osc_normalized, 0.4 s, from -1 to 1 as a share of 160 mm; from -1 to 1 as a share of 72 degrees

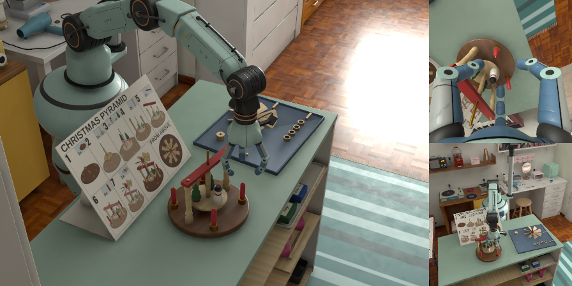R 624 -206 164, 1 -1 -100, 50 -86 1, 64, tips 0 -40 146, 35 20 147, -35 20 146. Base. Camera 1097 -1313 1114, -36 72 -59, 89 45 0

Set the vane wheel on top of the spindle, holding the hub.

[-0.048, 0.631, 0.040, 0.000, 0.002, 0.014, 0.09, 0.000, 0.000, 0.000, 0.000, 0.000, 0.000, 0.000, 0.000, 0.000, 0.000, 0.000, 0.000]
